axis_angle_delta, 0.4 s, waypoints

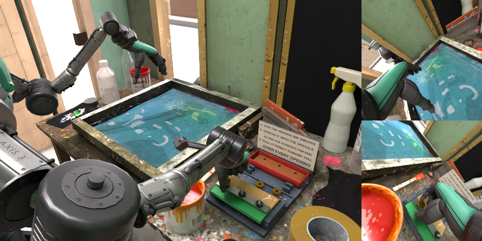R 508 -302 77, -1 1 -100, 79 61 0, 18, tips 15 24 124, 15 70 125, 7 43 72, -10 40 65, -21 39 59. L 555 125 234, 0 0 -100, -100 0 0, 96, tips 15 12 123, 21 -106 124, 4 -106 125, -13 -107 122, -28 -104 102. Base. Camera 118 -705 597, 48 72 -51, 81 -58 -7

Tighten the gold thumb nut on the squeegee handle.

right position: 0.2 -0.1 0.2; rotation: 0.02 -0.03 1.00 42.8; gripper: 1.8; thumb: 0.0 0.0 0.0; index: 0.0 -0.1 0.0; middle: 0.0 0.0 0.1; ring: 0.0 0.0 0.0; little: 0.0 0.0 0.0
left position: 0.0 0.0 -0.1; rotation: -0.13 -0.94 -0.32 0.1
base: 0.0 0.0 0.0
